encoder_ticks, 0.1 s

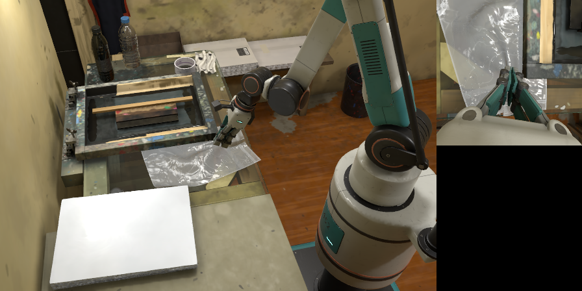R joints 48 28 164 14 72 142, 397 -316 30, 38 -8 -92, -20 -98 0, 1. Torso joints 16. Camera 616 610 960, -15 -69 -71, -98 22 0
2591,2363,3913,2208,2862,3662,1,16

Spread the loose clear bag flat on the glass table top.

2588,2363,3914,2203,2859,3677,1,16
